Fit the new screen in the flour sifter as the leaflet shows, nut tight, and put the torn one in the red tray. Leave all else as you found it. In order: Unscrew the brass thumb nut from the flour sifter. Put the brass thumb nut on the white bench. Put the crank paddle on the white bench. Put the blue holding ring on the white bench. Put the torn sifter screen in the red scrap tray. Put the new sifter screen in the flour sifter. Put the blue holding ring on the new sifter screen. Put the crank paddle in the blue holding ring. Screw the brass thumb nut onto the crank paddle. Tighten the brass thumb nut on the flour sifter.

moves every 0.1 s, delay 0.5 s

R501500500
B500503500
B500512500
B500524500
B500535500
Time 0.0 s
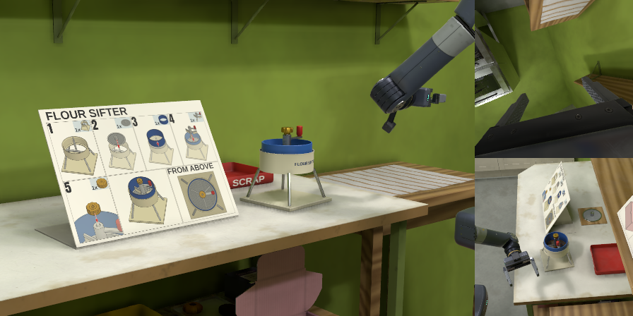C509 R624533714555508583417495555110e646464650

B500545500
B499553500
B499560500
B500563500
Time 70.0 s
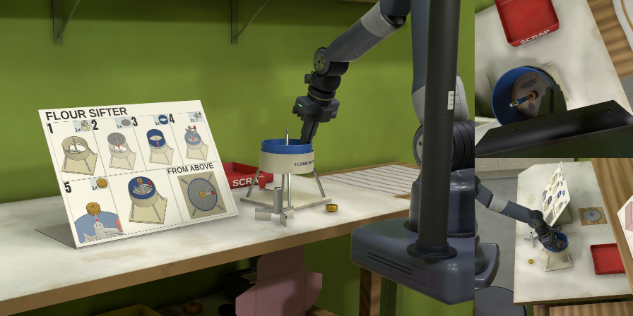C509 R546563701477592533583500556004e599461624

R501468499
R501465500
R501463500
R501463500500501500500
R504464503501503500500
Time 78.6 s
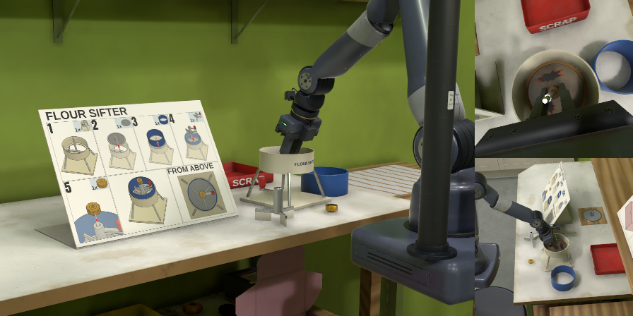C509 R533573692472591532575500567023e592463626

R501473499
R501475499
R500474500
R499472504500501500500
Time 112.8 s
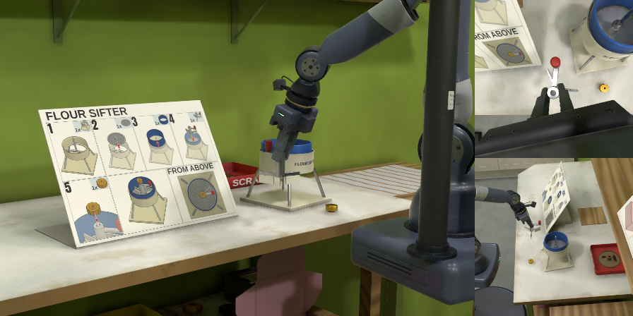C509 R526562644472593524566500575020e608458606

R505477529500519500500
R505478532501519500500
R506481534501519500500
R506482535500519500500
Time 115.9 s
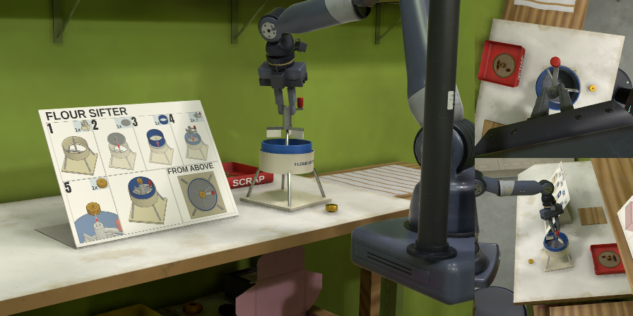C509 R534543693515593534591500459020e589462622

R501505500
R501499500
hold
hold
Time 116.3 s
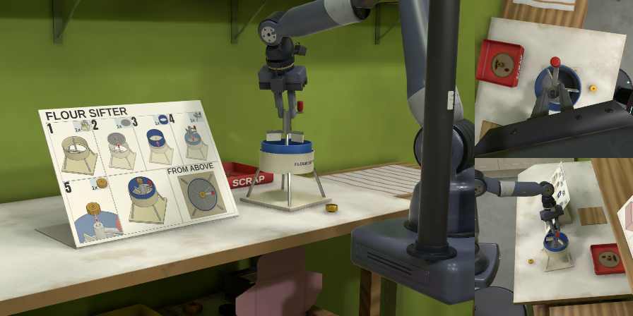C509 R534545693515593533591500459020e589463623

hold
hold
hold
hold
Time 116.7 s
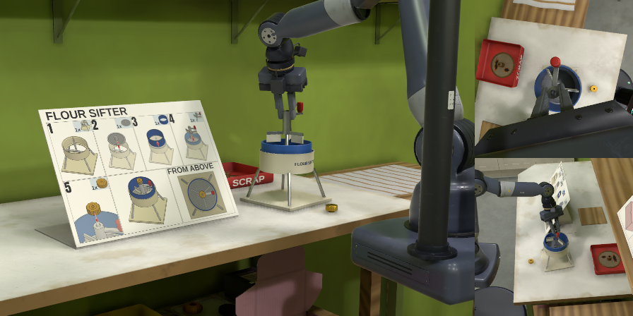C509 R534546693515593534591500459020e588463623

R502498500
R502497500
R502497499
hold
R501501499
R501504500
R501505500
R501499500
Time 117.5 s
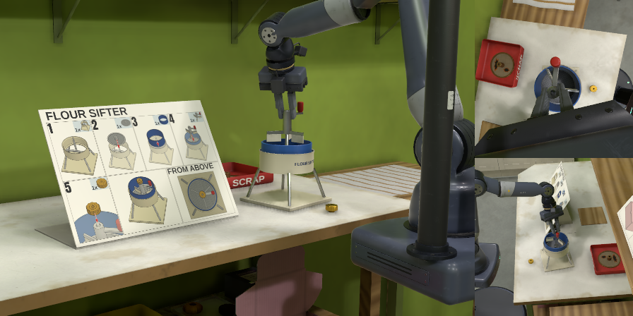C509 R534545693515593533591500459020e589463623

hold
hold
hold
hold
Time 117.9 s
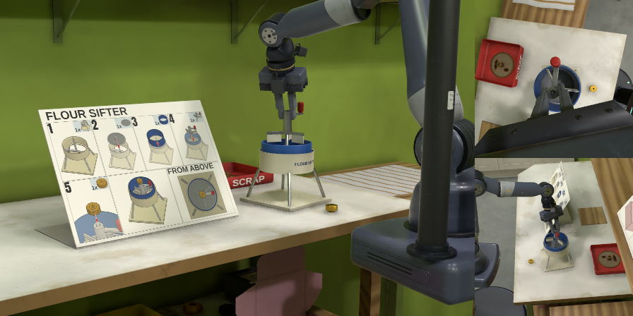C509 R534546692515593534591500459020e589463623

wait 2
R501498500
R501497500
R501497499
hold
R501500499
R501503499
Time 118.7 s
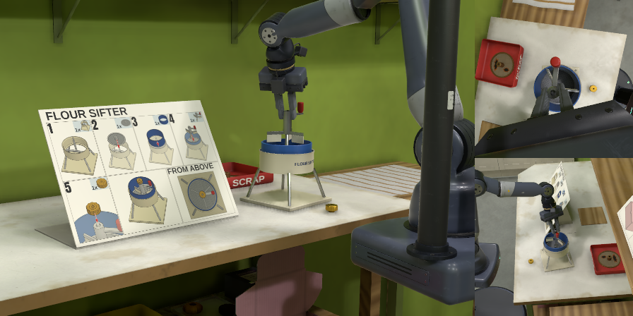C509 R534546692515593533591500459020e589463623

R501504500
R501504500
hold
hold
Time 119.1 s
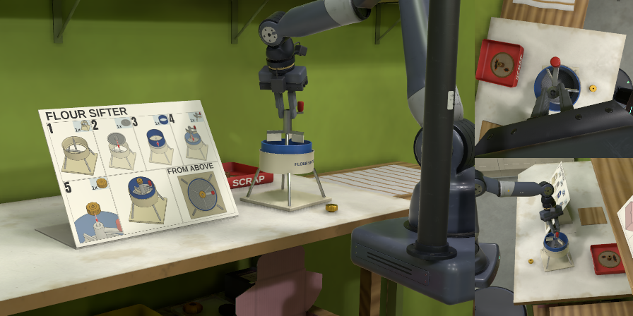C509 R534545692515593533591500459020e589462622

R501499500
hold
R501500500
R501506500
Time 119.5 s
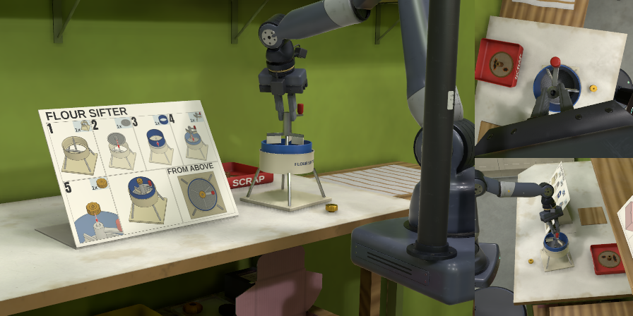C509 R534547692515593533591500459020e588463623

R501515500
R501520500
R501521500
R501518500
R501514500
R501511500
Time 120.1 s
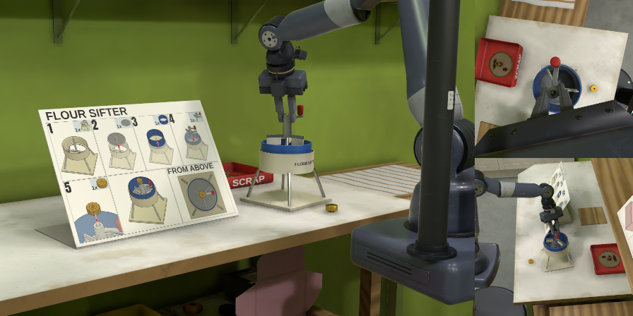C509 R534548692515593533591500459020e588463623

R501508500
hold
hold
R501501500500500500518
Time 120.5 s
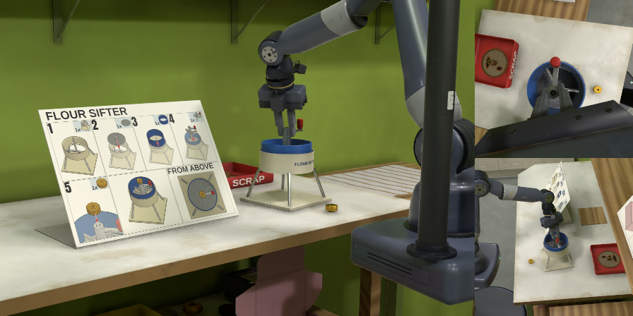C509 R534557692515593533591500459020e585464625

hold
hold
hold
hold
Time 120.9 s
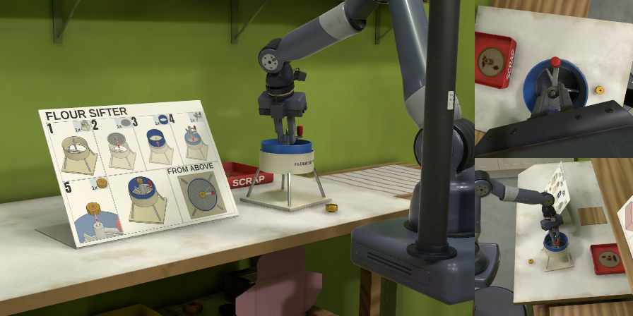C509 R534561692515593533591500459020e584465626

hold
hold
hold
R502499499
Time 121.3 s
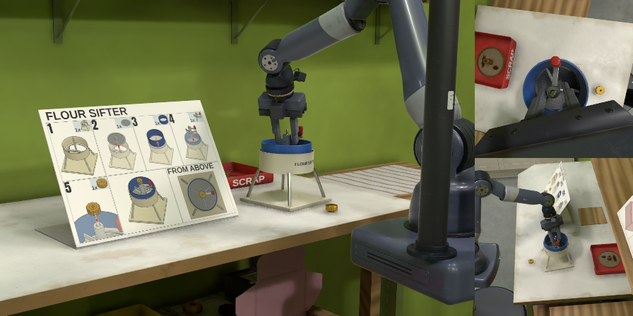C509 R534561692515593533591500459038e584465626

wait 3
R501488500
R501477500500500500504
R501473499
R501476499499498500500
R502481498498494500500
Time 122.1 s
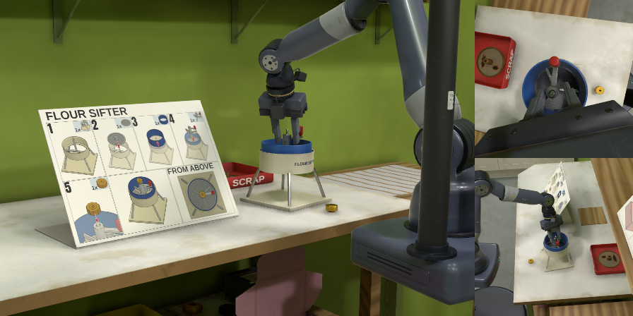C509 R534561692515593533591500459038e584465626

R505486496497490499500
R510493491496487499500
R515499486495484499500
R518505483495483499500
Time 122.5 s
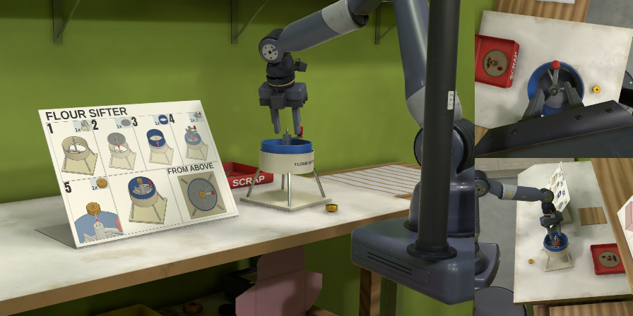C509 R534554692515593533591500459042e587463624

R520509481495483498500
R520510480494483498500
R520511480494483499500
R519513482495484499500
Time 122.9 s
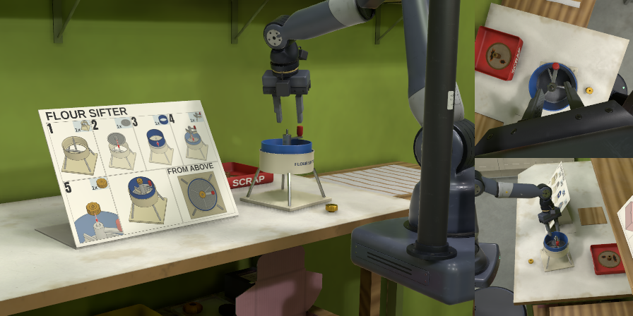C509 R536548690511594531596498472042e591462621

R518516483495483499500
R516517484495483499500
R515519485494484498500
R514522486494483498500
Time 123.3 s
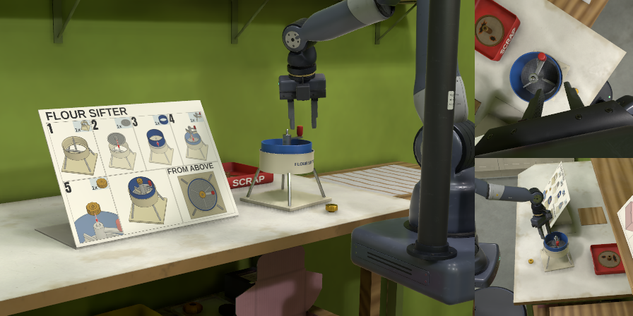C509 R545551681505597525600494502042e601459614

R513524487494483498500
R512525488495483499500
R510526489495483499500
R509526491494483499500
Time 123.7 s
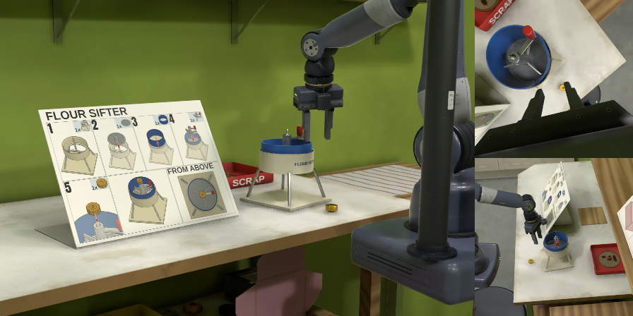C509 R552557674501598520597494524042e605458611

R507526493494484498500
R505526495495484499500
R503524496496485499500
R503519497497488499500
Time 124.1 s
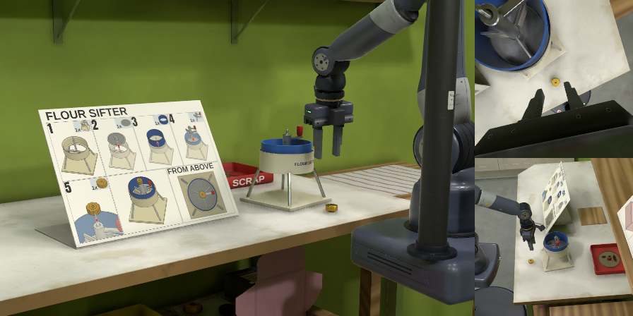C509 R558569668499599511586495551042e604459613

R501512499498493500500
R501506500499497500500
hold
hold
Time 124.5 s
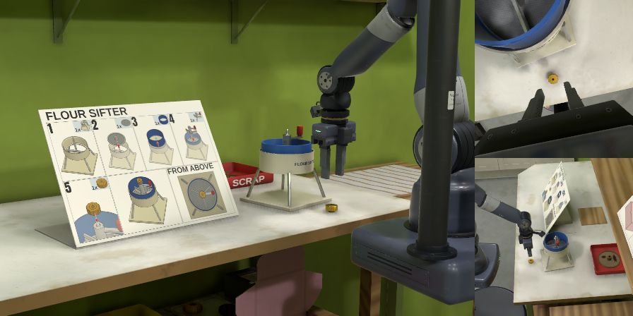C509 R560579665499600504573498568042e599460618

hold
R500507500
R499516500
R499522500
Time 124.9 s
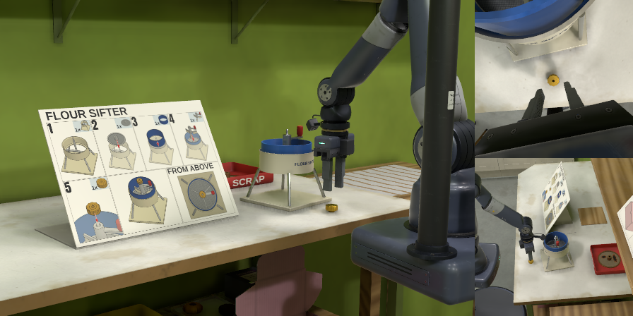C509 R561585665500600500564500577042e596461623

R500523500
R500519500
R500514500
R501507500
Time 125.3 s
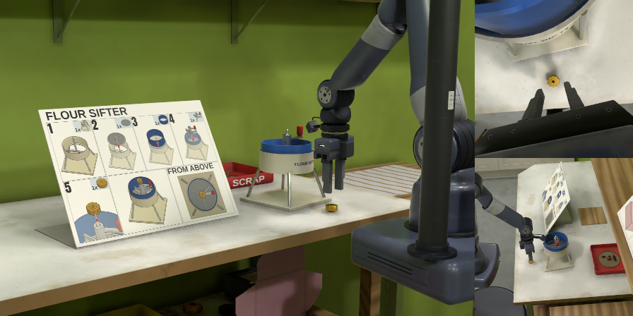C509 R560588665500600500564500577042e595461624

hold
hold
R500499500500500500460
R500499500500500500460
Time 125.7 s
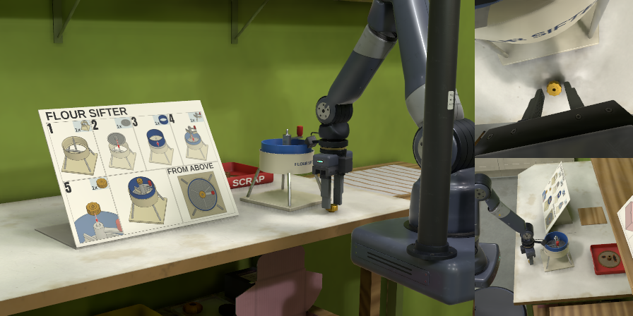C509 R560597665500600500564500577042e589465631

R501500500500500500461
R501500500
hold
hold
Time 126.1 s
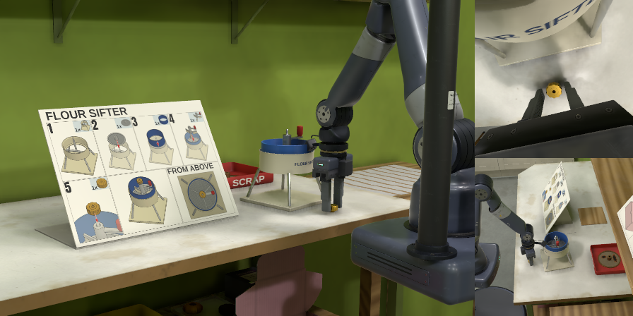C509 R560598665500600500564500577039e588465632

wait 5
R500501500
hold
hold
R501489500500498500500
R501475501500496500500
R500460501500492500500
R499452502500488500500
R496448505500485500500
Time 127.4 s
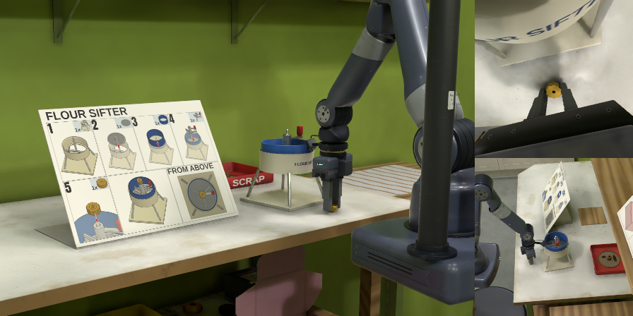C509 R560598665500600500564500577029e588465632

R491450510499484500500
R484452516499483500500
R479456522500484500500
R474463527500485500500
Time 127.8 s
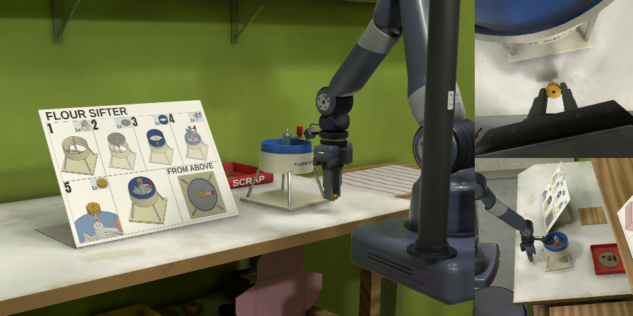C509 R560588665500600500559500581029e594462625

R471469531500485500500
R469472533500485500500
R470476531500486500500
R475482526500488500500
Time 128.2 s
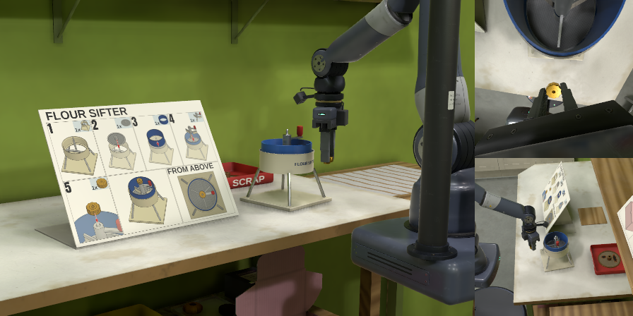C509 R554564670500600500535500594029e601459616

R481490520501490500500
R488500512501492500500
R495509506500494500500
R499508502
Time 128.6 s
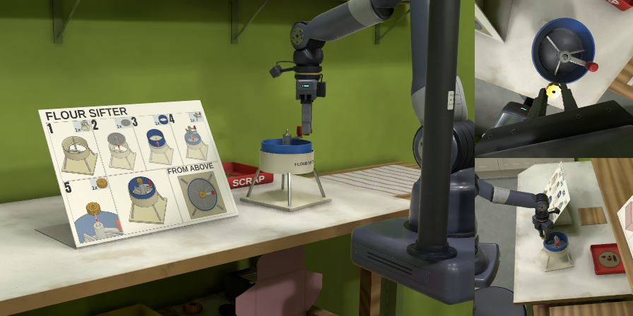C509 R542550684500600499513500599029e593462625

hold
hold
R501499500
hold
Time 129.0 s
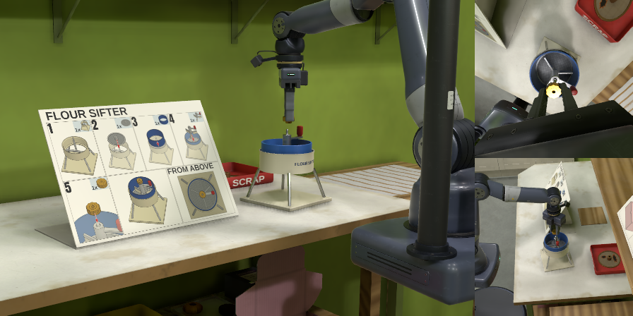C509 R534548691501600500498500600029e588465631

R501501500
R501502500
R501503500
R501504499
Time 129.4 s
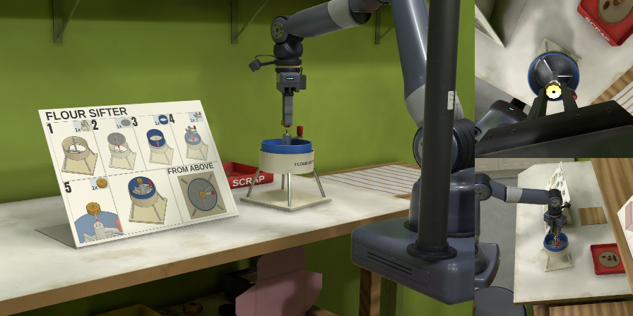C509 R534549692501600500497500600029e588465631

R501505499
R500504500
R501502500
hold
hold
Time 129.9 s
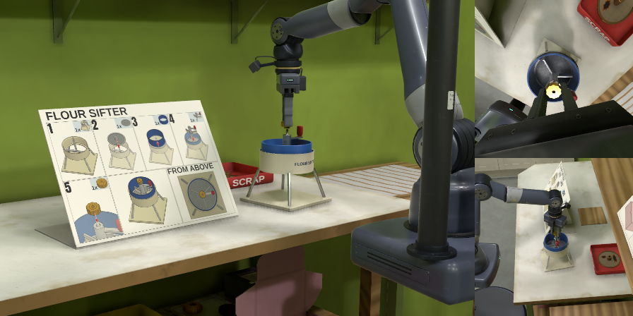C509 R534551692500600500497500600029e588465631

R501502500
R501504500500503501500
R500503500500521501500
R500503500501540500500
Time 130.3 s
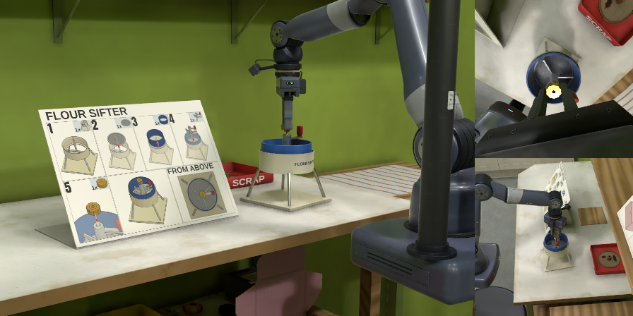C509 R534552692501600500497500600029e587465632

R500503500501549500500
R500503500501551500500
R500503500501550500500
R500503501501550500500
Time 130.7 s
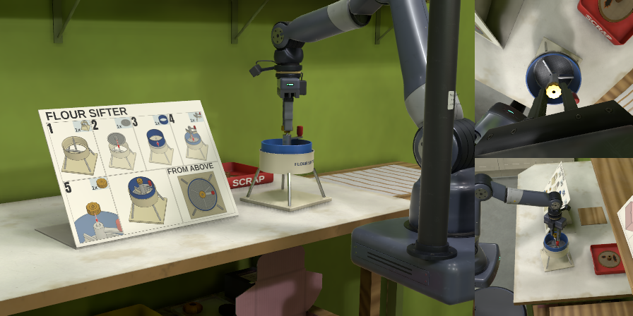C509 R534553691500600500502500600029e587465632

R500503501501551500500
R500503501501551500500
R501503501501551500500
R501503501501551500500
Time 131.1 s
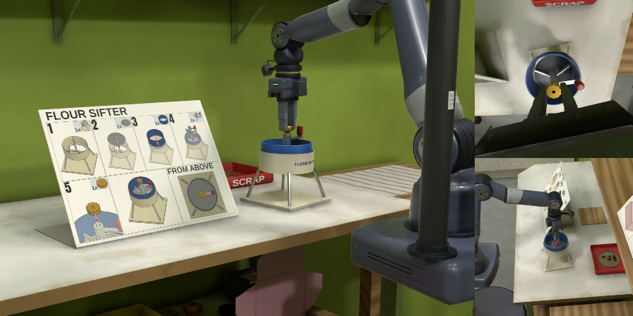C509 R534553691500600500567500574028e587465632

R501503501501551501500
R501503501500551501500
R501503501500551500500
R501503501501551500500
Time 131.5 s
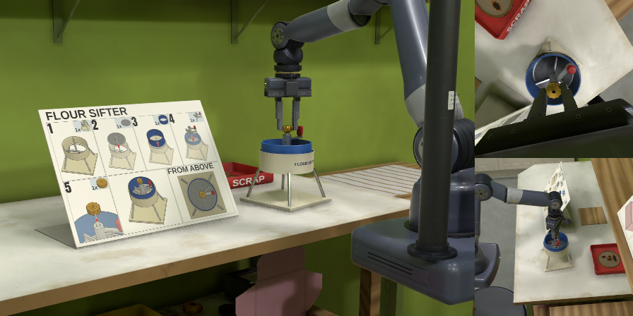C509 R534553691500600500600500508028e587465632

R501502500501550500500
R501502500501551500500
R502502500501552500500
R502502500501551500500
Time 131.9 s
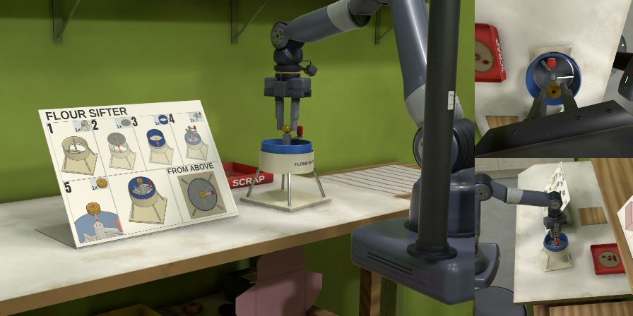C509 R534553691500600500578500437028e587465632

R502502500501550500500
R502502500501547500500
R502502500501531500500
hold
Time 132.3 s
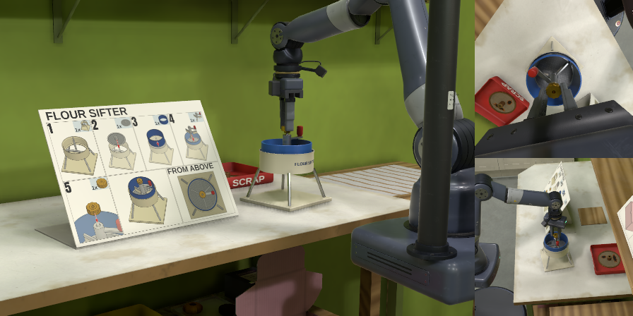C509 R534553691500600500504500400028e587465632

hold
hold
R501499500500500500500
hold
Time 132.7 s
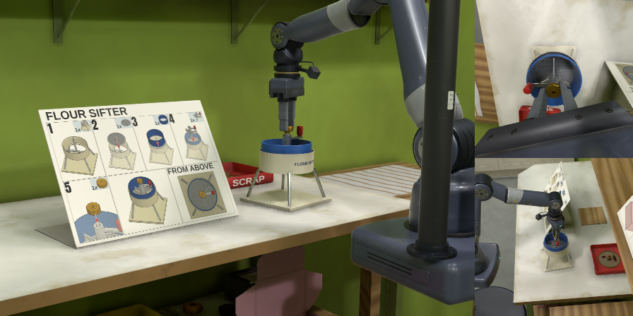C509 R534553692500600500445500416028e587465632

hold
hold
R501500500500500500510
R501500500500500500509
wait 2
R501500499500492500500
R501501499500471499500
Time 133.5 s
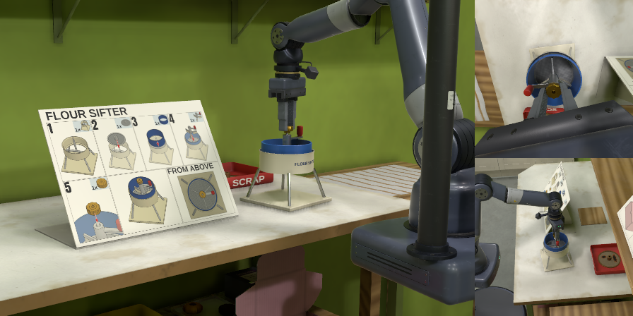C509 R534553692500600500444500417028e587465632

R501501499500453499500
R501501500500446500500
R502500500499445500500
R502499500499445500500
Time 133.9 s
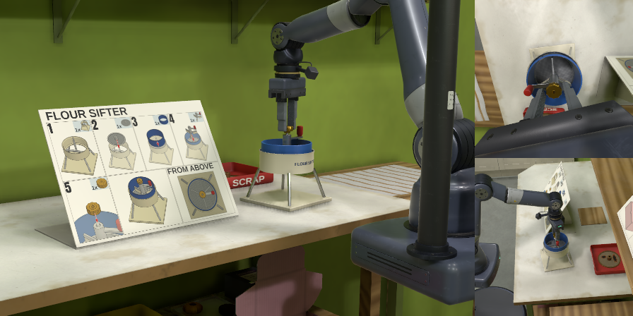C509 R534553692500600500448500414037e587465632

R501499500500444500500
R501499500500445500500
R501499499500445500500
R501499500499446500500
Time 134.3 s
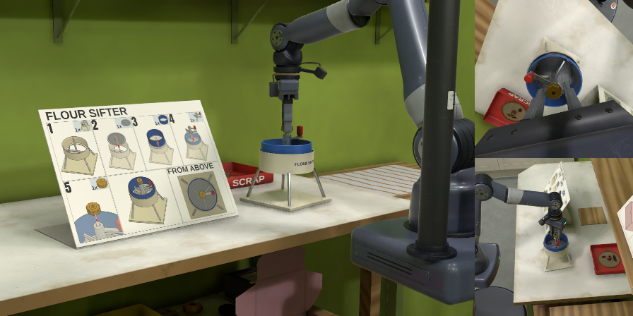C509 R534554692500600500510500401037e587465632

R501499500499446499500
R501500500500446500500
R501499499500445500500
R501499499499445500500
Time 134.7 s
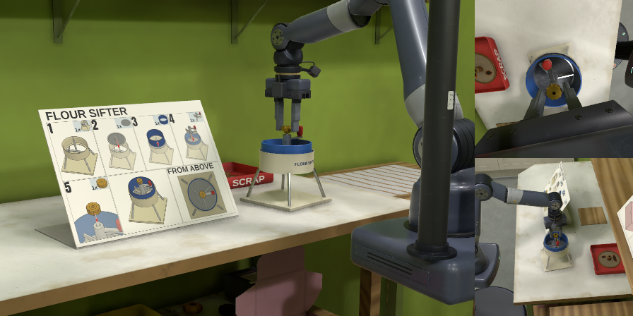C509 R534554692500600500581500441037e587465632

R500499500499446499500
R501500500500445499500
R501499500500445500500
R501499500500444500500
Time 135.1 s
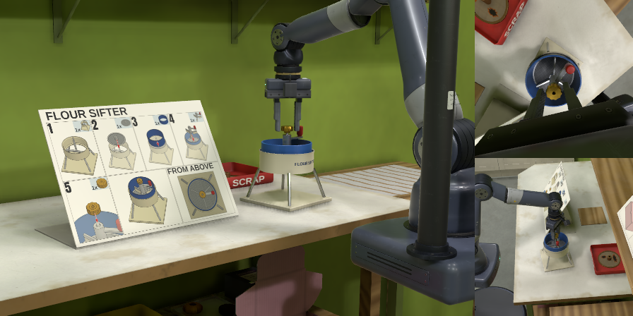C509 R534554692500600500598500519037e587465632

R501499500499445500500
R501499499499444500500
R501499499500446500500
R501500499500445500500
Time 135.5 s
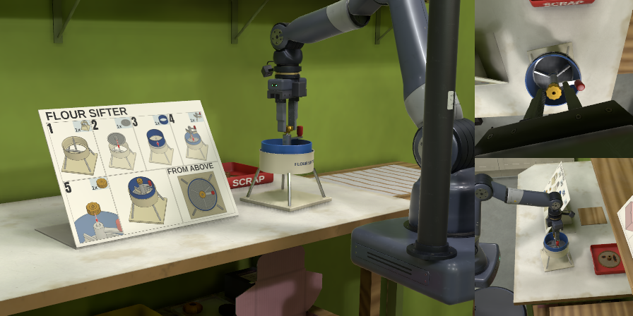C509 R534554692500600500553500585037e587465632

R501500500500446500500
R501499500500444500500
R501499500500445499500
R501499500500445499500
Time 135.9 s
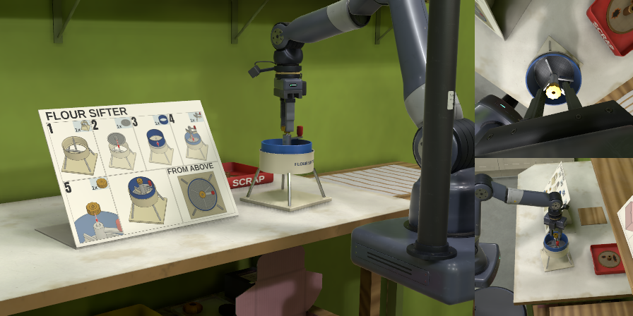C509 R534553692500600499473501596037e587465632

R501499500499445500500
R501499500499446500500
R501500500500453500500
R501500499500474500500
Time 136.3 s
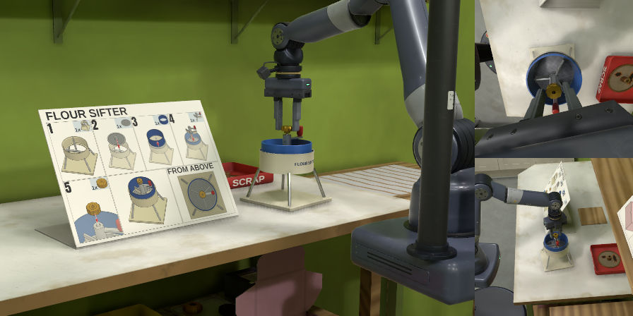C509 R534553692500600500407500536037e587465632

hold
R501499500
R501499500500500500463
hold
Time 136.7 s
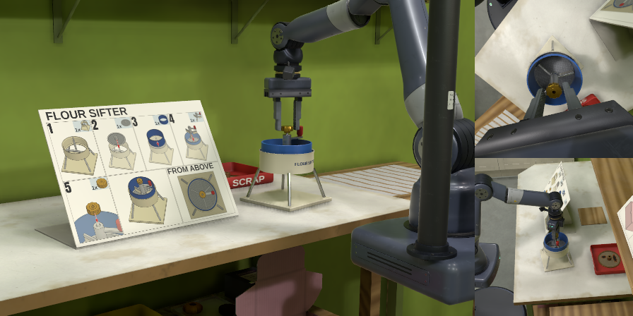C509 R534553692501600500406500466037e587465632

hold
hold
R501500500500509500500
R501500500501530500500
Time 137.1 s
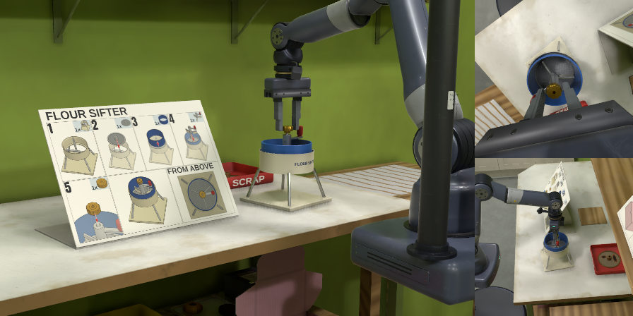C509 R534553692501600500411500454037e587465632

R501500500501548501500
R501500500501554501500
R501500500501554500500
R501500500501555500500
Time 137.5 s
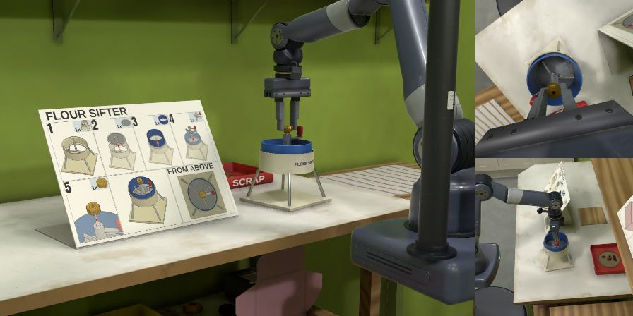C509 R534553691501600500409500458028e587465632

R501500500501555501500
R501500500501556501500
R501500500501555501500
R501500500501555500500
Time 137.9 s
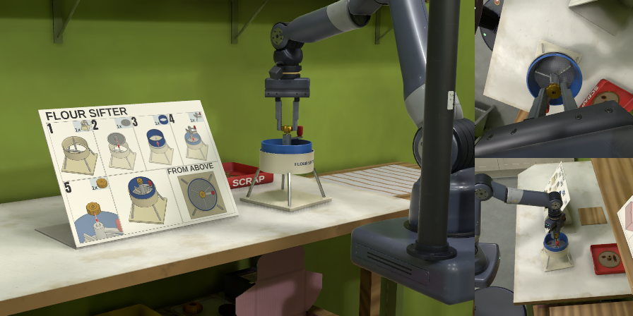C509 R534553691501600500406501533028e587465632

R501500500501556500500
R501500500501554501500
R501500500501555500500
R501500500501556500500
